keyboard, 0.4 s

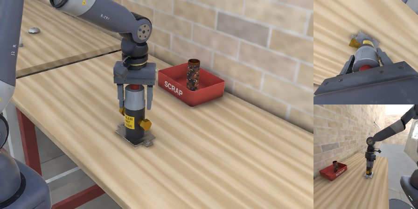R -48 553 991, 0 100 1, -100 0 7, 67. Base. Camera 1509, 1 49 87, 100 -2 0

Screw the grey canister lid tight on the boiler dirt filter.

> r37
